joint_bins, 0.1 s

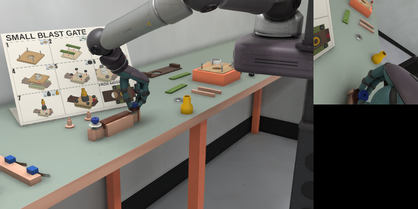R joints -71 84 -64 82 -135 -82 -59, 446 185 64, 0 0 -100, -48 -88 0, 14, tips 14 32 124, 24 61 124, 6 61 125, -10 43 56, -22 42 51. Torso joints 835. Base. Camera -133 1173 448, 43 -84 -32, -89 -45 0

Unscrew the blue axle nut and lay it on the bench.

136 128 129 122 134 117 146 56 128 126 128 128 130 128 128 130 128 128 128 128 128 128 128 128 128 128 128
